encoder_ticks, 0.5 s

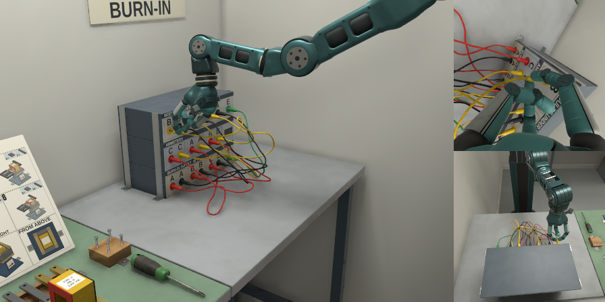R joints -12 52 48 10 -107 14, 677 150 1064, 50 12 -86, 86 -6 50, 19, tips 0 30 106, 10 6 150, -11 6 150. Torso joints 836. Base. Camera -133 1079 1441, 55 -77 -34, -82 -58 -1
1909,2638,2591,2164,826,2202,19,0,30,106,10,6,150,-11,6,150,836,0,0,2048

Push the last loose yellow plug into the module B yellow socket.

1910,2649,2571,2163,835,2199,19,0,30,106,-11,-6,134,11,-6,134,836,0,0,2048
